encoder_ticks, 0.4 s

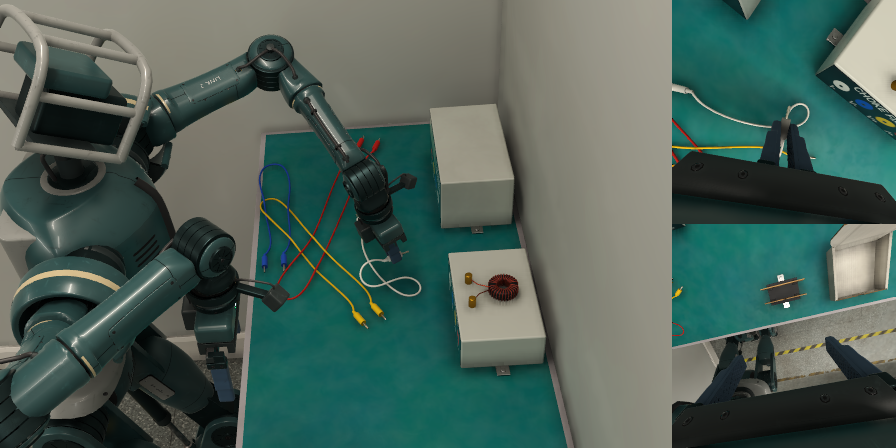R joints 3 116 30 125 -50 98 -136, 281 -307 357, 0 0 -100, 0 -100 0, 110. L joints 100 32 -118 95 82 -66 88, 525 173 82, 22 10 -97, 40 -92 0, 10. Torso joints 406. Base. Camera 491 -1168 1344, -4 75 -66, 100 -1 -8
2082,3370,2384,3469,1483,3168,506,110,3190,2413,700,3125,2986,1302,3053,10,406,0,0,2048

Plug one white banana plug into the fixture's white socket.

2083,3372,2386,3467,1486,3169,505,110,3136,2335,722,3019,3004,1366,2781,0,405,0,0,2048
